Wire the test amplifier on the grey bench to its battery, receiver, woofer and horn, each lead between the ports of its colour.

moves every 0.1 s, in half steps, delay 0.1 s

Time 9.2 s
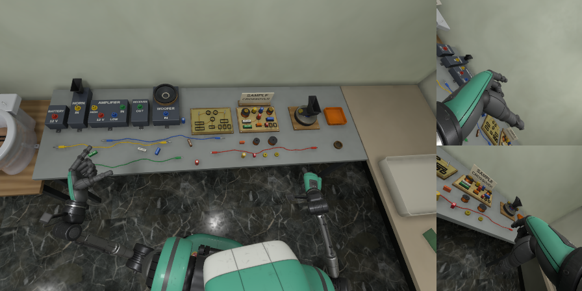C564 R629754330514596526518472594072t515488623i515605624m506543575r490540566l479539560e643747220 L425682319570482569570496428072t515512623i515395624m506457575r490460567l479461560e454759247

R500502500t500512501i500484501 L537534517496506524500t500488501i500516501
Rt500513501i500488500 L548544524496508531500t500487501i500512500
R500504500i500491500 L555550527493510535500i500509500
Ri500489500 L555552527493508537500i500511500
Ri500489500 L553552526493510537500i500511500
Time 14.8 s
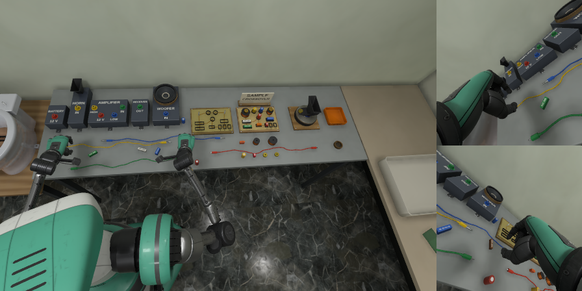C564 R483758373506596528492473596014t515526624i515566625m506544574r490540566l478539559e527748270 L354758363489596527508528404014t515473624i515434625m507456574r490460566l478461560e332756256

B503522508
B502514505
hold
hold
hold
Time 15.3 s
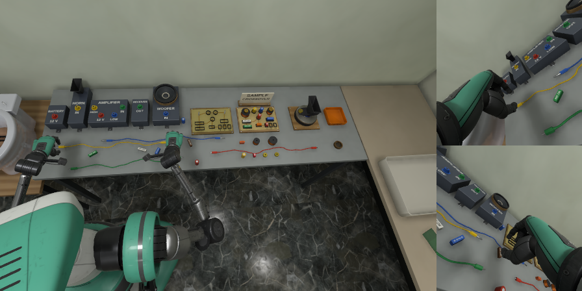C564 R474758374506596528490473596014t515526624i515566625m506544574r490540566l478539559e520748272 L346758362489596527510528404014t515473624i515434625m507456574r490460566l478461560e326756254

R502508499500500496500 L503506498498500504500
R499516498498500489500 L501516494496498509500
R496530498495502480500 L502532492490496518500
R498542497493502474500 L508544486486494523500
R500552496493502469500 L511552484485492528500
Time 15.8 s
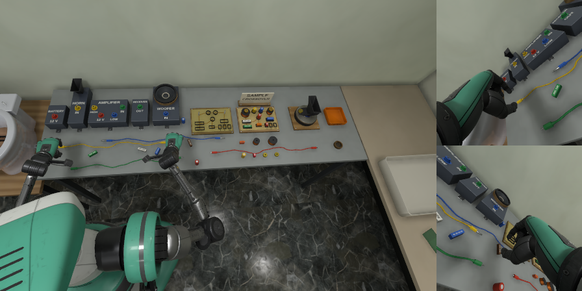C564 R475762374515596525489476596014t515526624i515566625m506544574r490540566l478539559e520748272 L347762360480595522509524403014t515473624i515434625m507456574r490460566l478461560e326757255

R501554494492504468500 L511554484484492531500
R499554494491504466500 L511554484484492531500
R497554495492502465500 L509554485483492529500
R499554494493502466500 L509556485483492529500
R500554496492502468500 L509556485482492532500
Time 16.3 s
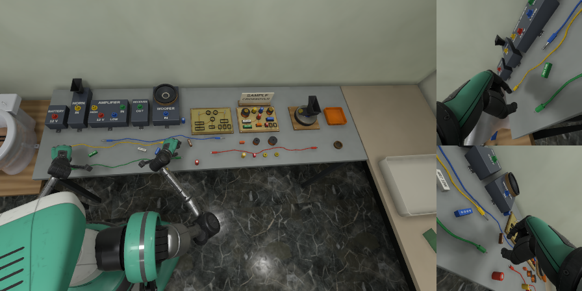C564 R476776372544588518486487598014t515526624i515566625m506544574r490540566l478539559e515750276 L348776356454589506511513401014t515473624i515434625m507456574r490460566l478461560e330758257

R500554496492502468500 L511554484484494531500
R500550496493502469500 L508552483485494528500
R500538496495502477500 L506540487488494519500
R498524497498500485500 L505524492491496512500
R501512497 L502510496
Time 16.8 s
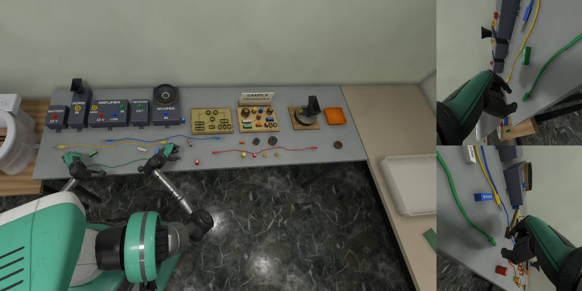C564 R477788371565575512485497599014t515526624i515566625m506544574r490540566l478539559e508754280 L350788351434575492515503401014t515473624i515434625m507456574r490460566l478461560e336760261

R502504499499500498500 L502502499499500503500
R500500500
hold
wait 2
L499500498
L497500499
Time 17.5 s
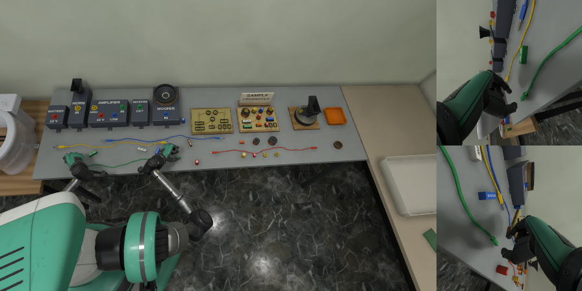C564 R477789371566575512485497599014t515526624i515566625m506544574r490540566l478539559e508754280 L350789351433574492515503401014t515473624i515434625m507456574r490460566l478461560e336760261

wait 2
L500500500
hold
R500506500 L500506500
R500514500 L497516499
R500524500 L494526499
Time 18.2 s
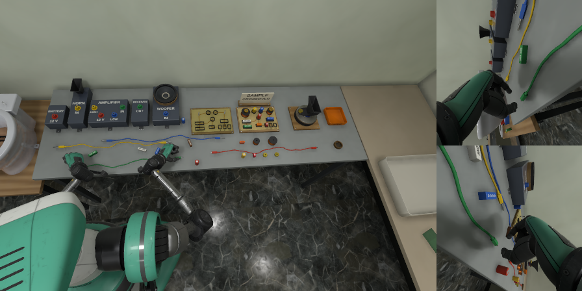C564 R477789371566575512485497599014t515526624i515566625m506544574r490540566l478539559e508754280 L350789351433574492515503401014t515473624i515434625m507456574r490460566l478461560e336760261

R500528500 L493530500
R500530500 L494530501
R500526500 L497526499
R500522500 L500522500
R500520500 L500520500
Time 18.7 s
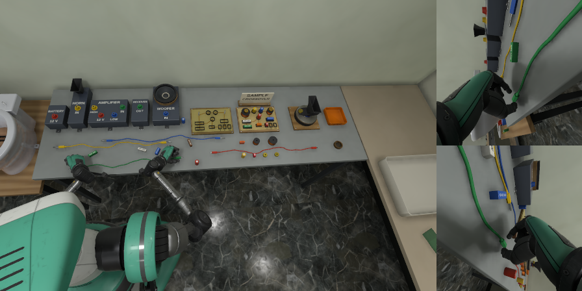C564 R477797371566575511486498599014t515526624i515566625m506544574r490540566l478539559e507755279 L348797351433574492515502401014t515473624i515434625m507456574r490460566l478461560e337761260

R500514500 L500516500
Rt502500501
Rt503505499i501495499m500500499r500500499
Rt503513497i502487497m500500497r500500497l501500498
Rt504521494i503480494 Lt503494499i501506499m500500499r500500499l501500499
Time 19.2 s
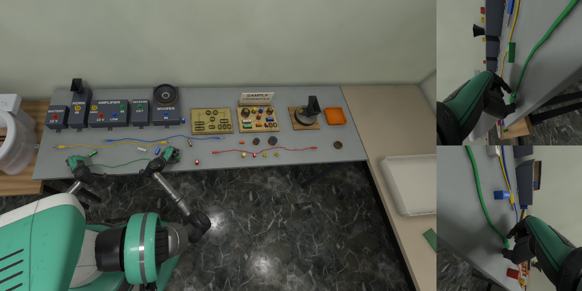C564 R477798371566574512486497599013t513527624i515567625m506544574r490540566l478539559e506755279 L349798351433574493515504401013t512473624i515433625m507456574r490460566l478461560e337761260

R500506500t504515495i503484495 L499508498t503495499i501505499
R499500498t502501500i501496499m500500501r500500501 L501500497t503498500i501502500
R499498498t501491502i500505501m500500502r500500502l500500502 L502496496t502503501i500499500m500500501
R499498498t500488503i499508502 Lt502505501i500497500r500500501l500500501e495498503
Rt501500501i500500501l500500501 L502500499t501498501i500503500
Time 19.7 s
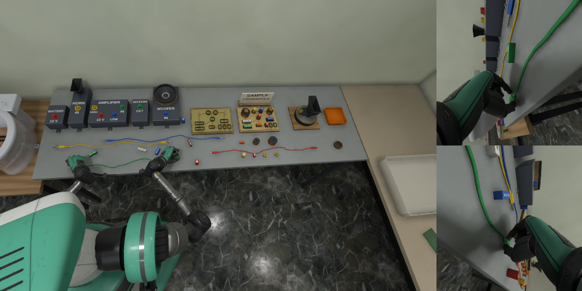C564 R477798371566574512485497599002t515535622i516561624m506544573r490540564l479539558e506755279 L349798351433574492515503401010t514470623i515435625m507456573r490460565l479461559e337761259

R502502499t502510498i501491498m500500497r500501498l500500498 L500502500i500503501
Rt502516496i502485496r500500497e503496505 Li500503500
R500502500t502513496i502488496m500500497r500500497l501500497 Lt501495500i500505500
Rt502512496i502488496m500500497r500500497 Lt502495500i501506500
Rm500500497r500500497l501501498 Lt502495500
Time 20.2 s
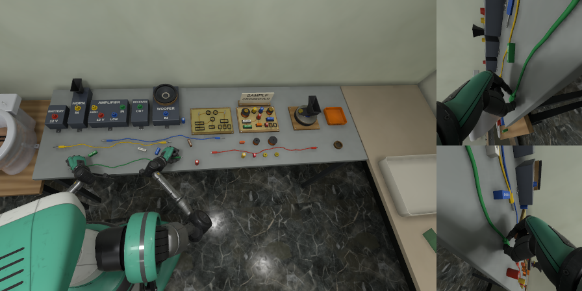C564 R477797371566574512486497599000t515536623i516559624m507544570r490540563l479539557e507755279 L349798351433574492515503401008t513469624i515437625m507456574r490460566l479461560e336761260

Rt502513496i502488496m500500497r500500497l500501498 Lt502495500i501507500
Rm500500497r500500497l500500498 Lt501495500i501508500
R500500500i502487496m500500497l500500498 Lt501497499i501506498
Rt502513496m500500497r500501497l500501498 L500502500t502490496i502511495m500500498r500500498l500500498
Lt502484494i503517492m500500497r500500497
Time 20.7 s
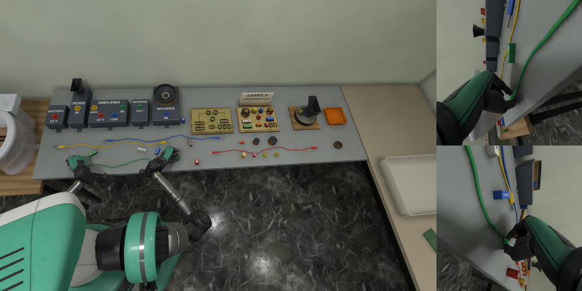C564 R477797371566575512486497599000t515537623i517559624m507544565r490540558l479540553e507755279 L349797351433574492515503401002t514465625i515441627m507456574r490460566l479461560e336761260

Rt502514495i501486494m500501498l500501498 Lt503481493i504519492m500500497l501500497
Li503518493m500500497r500500497
Rr499501499l500501499 Lt503483494m500500497r500500497l501500497
Rt502509497i502491497 Lm500500497r500500497
Rt501505499i501496499r500501500 Lm500500497r500500497l500500498
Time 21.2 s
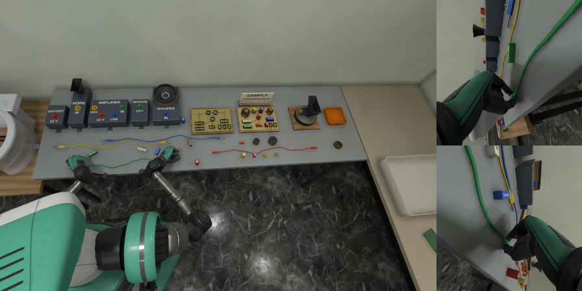C564 R477797371566575512485497599000t515537623i516558624m507545563r490542556l478542551e507755279 L349797351433574492515503401000t514464624i516442625m507456569r491460562l479461556e336761260

R500500500t500501500i500499500r501499501l500499500 Lm500500497r500500497l500500498
Rt500499500i500501500
Rt500499500i500501500 Lm500500497r499499498l500499498
Rt500498500i500502500
Rt500497500i499502500
Rt500497500i499503500 Lm500499498r500499499l500499499
Rt501496500m500500502r500500501l501500501
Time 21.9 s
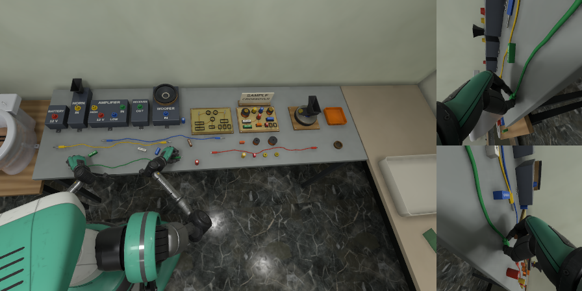C564 R477797371566575512485497599005t514534624i516561625m507545563r491541557l478541551e507755279 L349797351433574492515503401000t514464624i516442625m507456564r490459558l479459552e336761260

Rt501496500i500502500r499500504l501499503
Ri500502500m500499507r499499503 Lr500499499l500499499
hold
Rt500498501r500500502l500500502
Rr500500502
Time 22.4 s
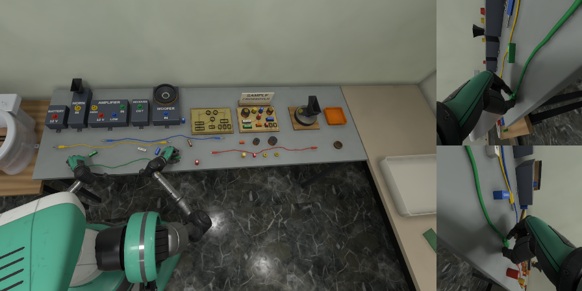C564 R477797371566575512485497599010t515529623i515565625m507544569r490540560l479540554e507755279 L349797351433574492515503401000t514464624i516442625m507455563r490458556l478458551e336761260

hold
Rt501504501i500497501m499500504r500500505l501499505
R500502500t501505500
R500504500t501506500i500496500r500500503
Rt501507500i501494500l500500501
R500502500i500494500m500500501
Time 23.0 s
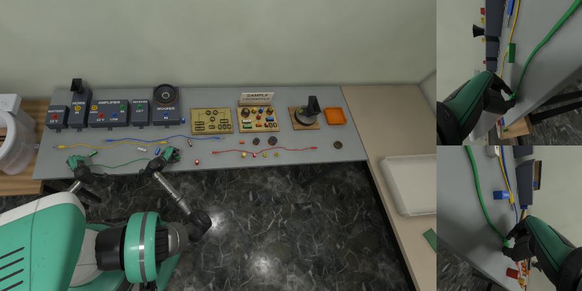C564 R477797371566574512486497599007t514532625i515563626m506544573r490540566l479539560e507755279 L349797351433574492515503401000t514464624i516442625m507455563r490458556l478458551e336761260

Rt501506500i500494500
Rt501503499i500496499
Rt502510497i502490497m500500499r500500499l500500499
Rt503516494i503484494m500500497r500500497l501500497
Rt503519492i504481492
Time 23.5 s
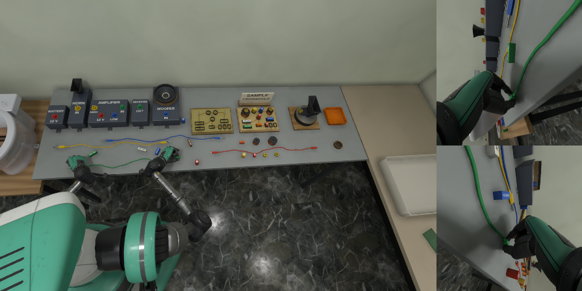C564 R477797371566574512485497599001t514536625i516559626m506544574r490540566l479539559e507755279 L349797351433574492515503401000t514464624i516442625m507455563r490458556l478458551e336761260

Ri503481492m500500497r500500497l501500497
R500502500t503519493i503481492m500500497r500500497l501500497
Rm500500497
Rm500500497r500500497l500500498
Rm500500497r500500497l500500498
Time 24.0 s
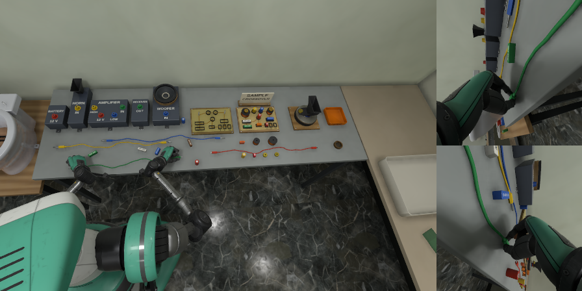C564 R477797371566574512486497599000t514537624i517558626m506544569r490540561l480539555e507755279 L349797351433574492515503401000t514464624i516442625m507455563r490458556l478458551e336761260

R499498498503500501500 L500496500502498499500
R499488498507500500500m500500497r500501498l500501498 L499486498507498500500
R501478497515502502500t503515495i501483494m500500497r500501498 L499476498517500501500t503485495i502514495r500499499
R503472498525502503500t502510497i500489496 L499470498527500502500t503490497i502509497
R502470496535500507500t502508498i500491497m500501498r499501499l500501499 L499468498534500502500t502492498i501507498
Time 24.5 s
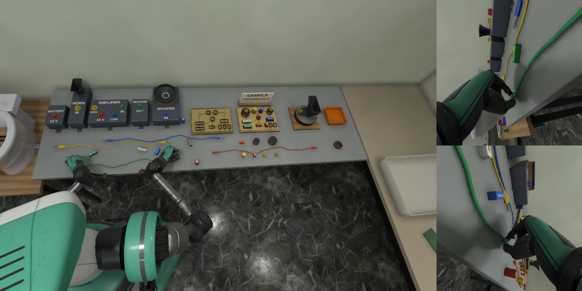C564 R477794371565574517487489599000t514537624i516558626m506544564r490541557l479540552e508755278 L349794351433574498515511402000t515464624i516442626m507455563r490458556l478458551e336761259

R503468498537498510500t502509497 L499466498539502499500
R504468500536498516500t502510497r500502499l500501500 L500468500538504493500r499500500
R503468501533496519500l500501500 L498468501538506489500
R503468501528494523500 L498468504535508485500
R504470502526490526500e537474477 L498468504532510480500e462480472
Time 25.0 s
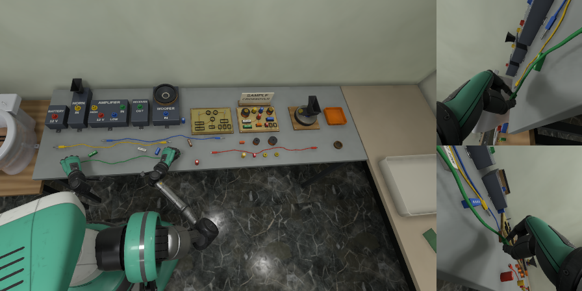C564 R477785372553573543488456589001t515536625i516558626m506545563r490543556l478541551e515752269 L349785352439575527515544411001t515464624i516442626m507455563r489457556l478458551e329759249

R504470502521488530500 L499470506529512475500
R502472503515486533500 L501470509525516473500
R500472504508484535500 L504472510519518470500
R498474508500484535500 L506472513511518468500
R495474510496484535500 L508474516505518466500
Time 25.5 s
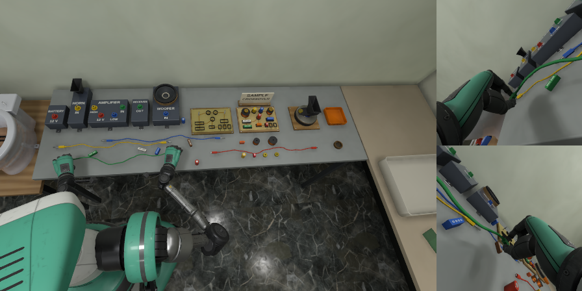C564 R477778374525579556493444582001t515536625i516558626m506545563r490543556l478542551e526744264 L350778355464580548517556419001t515464624i516442626m507455563r489457556l478458551e319752243

R492474510493484535500 L510476520502520466500
R489476509489484535500 L513478520498518466500
R486478508485484533500e532454518 L517478520495518465500e469474514
R483478511482486532500e529454524 L522478520492516465500t500492497i501509497e472476520
R479482511481486533500t502512496i502489496 L524480520490514464500t500491497e477478524
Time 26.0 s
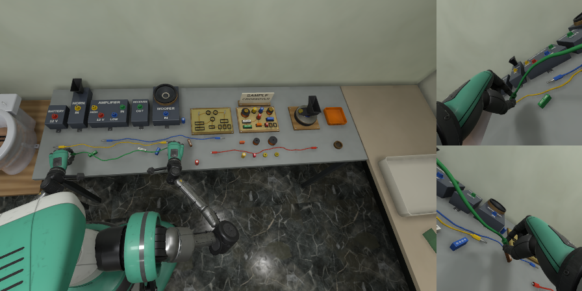C564 R473773376495586550497450586001t515536625i516558626m506545563r490543556l478542551e532736266 L355773360495587550519550415001t515464624i516442626m507455563r489457556l478458551e313748244

R476484510479488534500t501511497i501490497 L525482522488514465500
R476486510478490533500 L528486523488512465500t501489496i502511496
R471486511478492533500t501513496i502489496 L531488523488510465500t502488496i502513496
R469488510478492533500t502514495i502486495 L535488523487510463500t502489497i502511497
R464488510478494533500t503516494i503484494 L538490524485508465500t502488496i502512496
